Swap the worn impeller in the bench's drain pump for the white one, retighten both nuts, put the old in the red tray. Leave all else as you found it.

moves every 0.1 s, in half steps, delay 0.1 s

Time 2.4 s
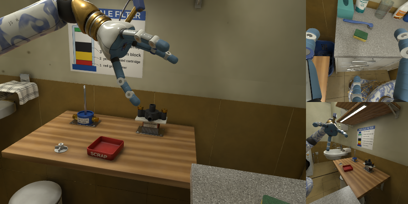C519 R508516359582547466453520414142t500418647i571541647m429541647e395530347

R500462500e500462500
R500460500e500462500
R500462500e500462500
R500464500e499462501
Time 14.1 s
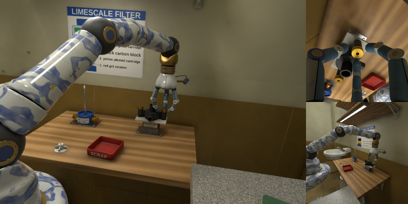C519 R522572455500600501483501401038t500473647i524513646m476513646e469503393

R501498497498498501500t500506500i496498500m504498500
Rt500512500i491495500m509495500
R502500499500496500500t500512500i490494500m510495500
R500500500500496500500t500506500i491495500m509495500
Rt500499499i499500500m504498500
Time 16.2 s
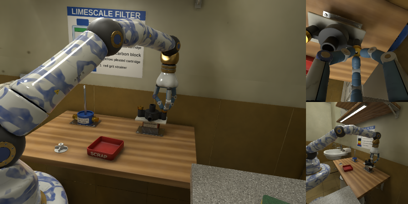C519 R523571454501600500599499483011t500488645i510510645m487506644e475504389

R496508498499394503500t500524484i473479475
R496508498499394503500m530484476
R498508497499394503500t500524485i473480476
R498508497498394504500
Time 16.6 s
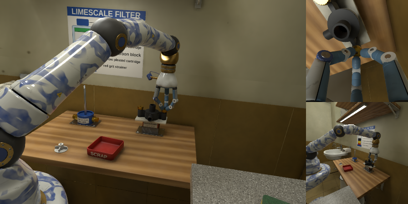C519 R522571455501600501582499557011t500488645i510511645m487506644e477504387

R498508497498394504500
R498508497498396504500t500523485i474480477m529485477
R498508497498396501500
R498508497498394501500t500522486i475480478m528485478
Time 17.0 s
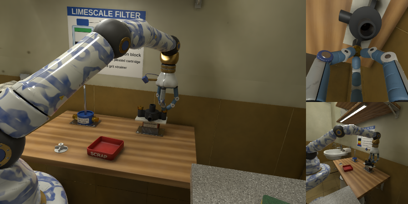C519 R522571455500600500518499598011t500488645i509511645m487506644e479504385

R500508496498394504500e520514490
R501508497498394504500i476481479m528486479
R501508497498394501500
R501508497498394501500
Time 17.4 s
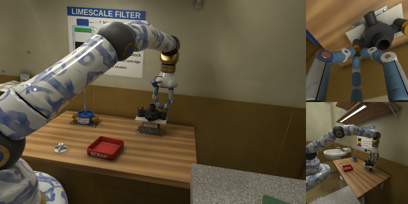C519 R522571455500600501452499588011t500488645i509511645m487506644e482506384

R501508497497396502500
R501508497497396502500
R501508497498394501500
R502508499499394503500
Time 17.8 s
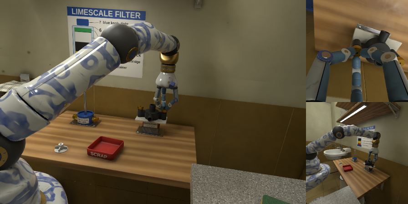C519 R522571454500600500402500519011t500488645i509510645m487506644e485507382

R502508499499394503500
R502508499498394501500e517514494
R500508500498398501500e517516494
R500510500498412501500
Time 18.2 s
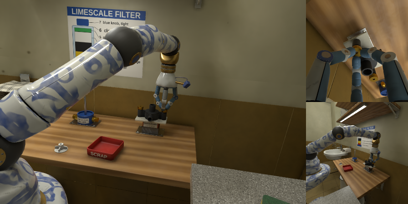C519 R522571454500600500417500444011t500488645i509511645m487506644e488510381

R500510500498432501500
R500510500498462501500
R500510500498486501500
hold
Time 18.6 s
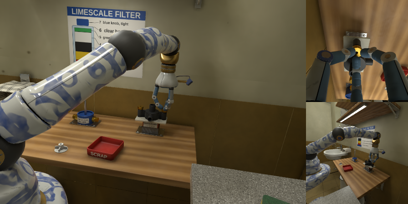C519 R522571454500600500445500416011t500488645i510511645m487506644e489510381

hold
R498506501t500521487i476482479m527486480
R498504501500504500500t500514491i482486486m520490486
R498502501500520500500t500501498i496494496m506498496
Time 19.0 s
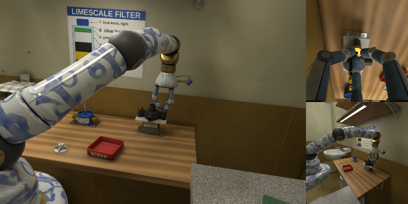C519 R522571454500600500445500416011t500488645i510511645m487506644e489510380

R498498501497540499500t500492502i507500502m495504502
R498498501499570498500t500491502i509501502m493506502
R500498500499598498500t500490503i510502502m492506503
R502500499499610498500t500492502m496503502
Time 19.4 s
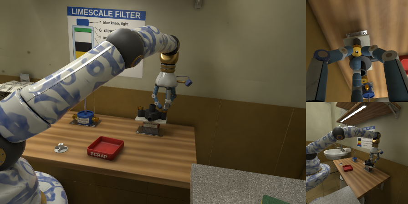C519 R522571454500600500412500453025t500479646i517510646m482510646e487509382

R501500502499612498500t500497501i502501501m499501501
R500500500501612497500t500501500i499500500
R499500498501612497500
R499500498500612500500e492494502
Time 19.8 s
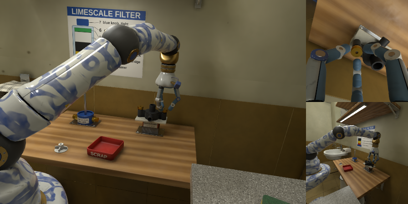C519 R522571454500600500403500524029t500477647i519511647m481511647e484507383

R500500500500612500500
R500500500499612498500
R500498500499612498500
R498498501501612497500
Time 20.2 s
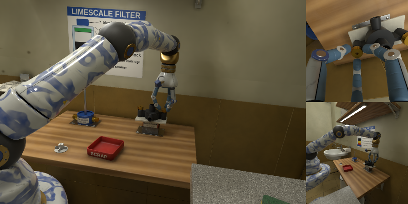C519 R522570454500600500463500593027t500478647i518509646m481511647e481506385

R501502502501612497500
R500500500499612498500
R500500500500612500500e493498504
R500500500501612497500
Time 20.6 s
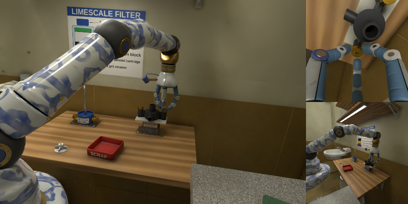C519 R522571454500600500544500590027t500478647i518511646m481511647e479505386

R500498500501612497500
R498498501499612498500
R502500499500612500500
R502500499502612499500
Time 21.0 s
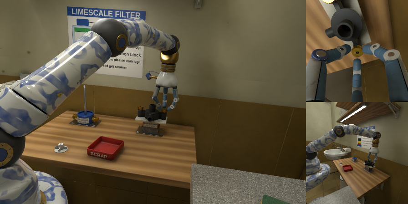C519 R522571454500600499593500537027t500478647i518511646m481511647e476504388

R499500498501608497500
R499506498499592498500
R500508500500572500500
R500506500500542500500
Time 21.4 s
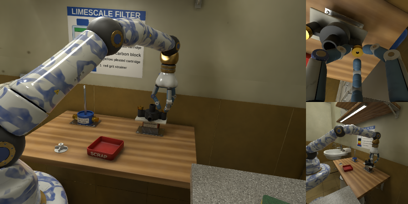C519 R522572454500600500594500465027t500478647i518511646m481511647e474503389

hold
hold
hold
R501498502500498500500t500506500i496497500m505497500
R501498502500496500500
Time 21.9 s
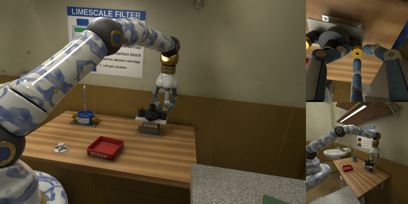C519 R522572454500600500589500454027t500478647i518511647m481511647e473504390

Rt500506500i496497500m505497500
R499500498500498500500t500507497i492495496m508495496
R500502500500496500500t500520489i477486485m524486484
R500502500500494500500t500529481i466480472m534480472
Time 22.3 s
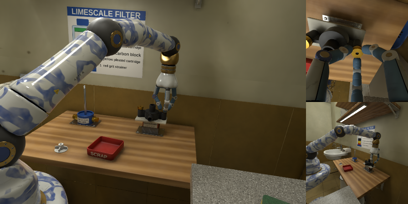C519 R522572454500600500590500456020t500482647i516510647m485509647e473504390

R500500500500482500500t500526483i469482475m531482475
R500498500500464500500t500525484i469482476e508500490
R500500500500434500500t500526483i468480474m532481474
R498506501501410502500t500522485i469483474m530482474
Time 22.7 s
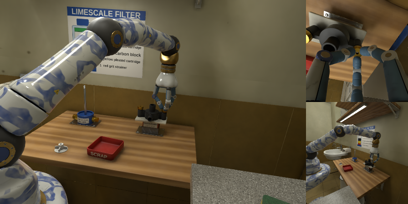C519 R522571454500600500597500475011t500488644i513507645m488507645e474504389

R498506501499400503500t500523484i468482473m531482472
R498506501499398503500t500524484i467482472m532481472
R498506501499396503500t500525483i467481471m532481471
R498506501499396503500i466481470m533481469
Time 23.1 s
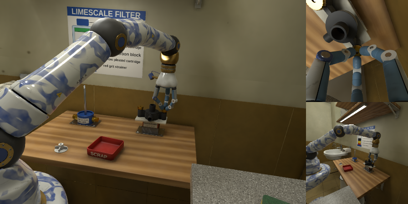C519 R522571454501600500589499546011t500488644i513507645m488507645e477504387

R497506499498396501500
R497506499499396503500
R497506499499396503500
R497506499498396501500i467481471m533481470
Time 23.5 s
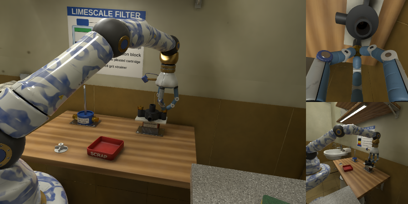C519 R522571454501600501531499595011t500488644i513507645m488507645e479504385

R497506499497396502500e518512491
R497506499498396504500
R497506499499398503500
R497506499498398501500
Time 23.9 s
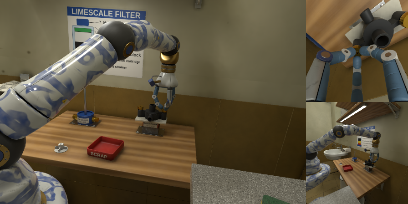C519 R522571455500600501457499590011t500488644i513507645m488507645e482506383

R497506499498396501500
R497506499498396501500
R497508499497396502500
R497508499497396502500
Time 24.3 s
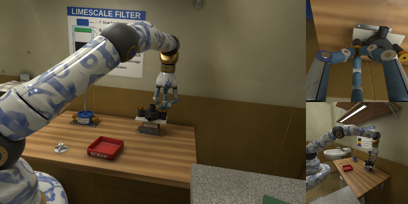C519 R522571455501600501406501535011t500488644i513506645m488507645e484507383

R499508498499398503500t500525483m532481471
R499508498499398503500
R499508498498396501500e516514492
R499508498498398501500
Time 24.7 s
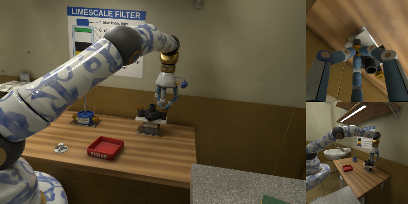C519 R522571455500600501408501460010t500488644i513506645m488507645e487509381

R500508500498414501500
R500508500498434501500
R500508500498462501500
R500508500498486501500
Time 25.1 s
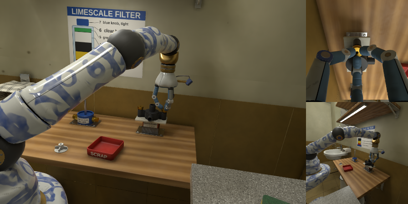C519 R522571454501600500444501417010t500488644i513507645m488507645e488510381

Rt500524484i467482472m532481472
hold
Ri468482472m531482472
R500506500t500517490i475486482m524486482
R500502500500504500500t500502498i491496495m508495495
R500500500500520500500t500492502i504503501m495503501
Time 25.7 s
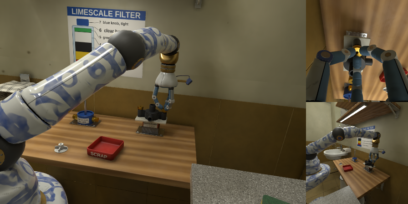C519 R522571454500600500446501416011t500488644i513507645m489507645e488510380

R500498500500540500500t500490503i506505502m492504502
R500498500500572500500t500488503i507506502m491505502
R500498500499598498500t500491503i505503502m495503502
R500498500499608498500t500498500i501501500m497502501
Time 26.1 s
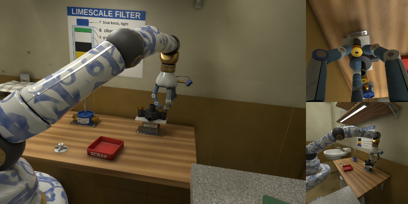C519 R522571454500600500417500444027t500478647i518511646m482510646e487509381

R498500501500610500500t500502500m500500501
R500500500502612499500e492492502
R500500500501614497500m501499500
R499500498499612498500
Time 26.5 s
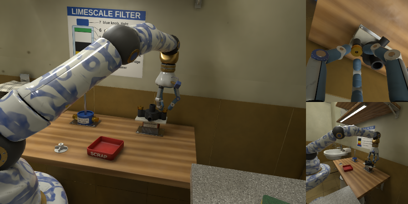C519 R522571454500600500406500534027t500478647i519511646m481511647e484507382

R500500500500612500500
R500498500500612500500
R502498499499612498500
R500500500499612498500
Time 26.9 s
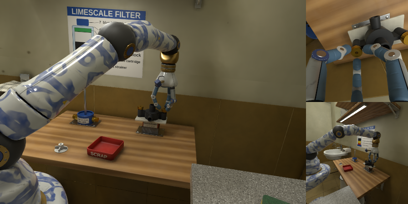C519 R522570454500600500462500593026t500479647i518510646m481511647e481506385

R498502501501612497500e493496504
R500500500501612497500
R502498499502612499500
R500498500502612499500
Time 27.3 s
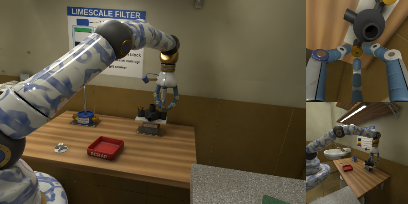C519 R522570454500600500544500590027t500479647i518511646m481511647e479505386

R500500500500612500500
R500500500500612500500
R500500500499612498500
R499498498501610497500
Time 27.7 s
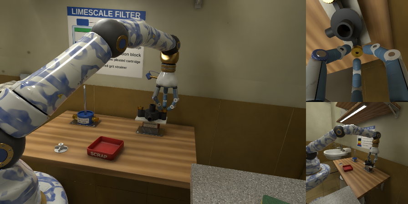C519 R522570454500600500596500527027t500479647i518511646m481511647e476504388

R500500500501608497500
R500506500500594500500
R500510500500572500500
R502508499500540500500
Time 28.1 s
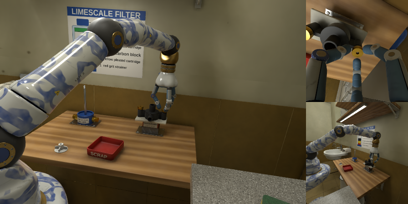C519 R522571455500600500594500465027t500479647i518511646m481511647e474504389

R500502500500514500500
hold
hold
R499498498499498498500t500503500i499499501m503498500
R499498498501496497500t500505500i497498501m505497500
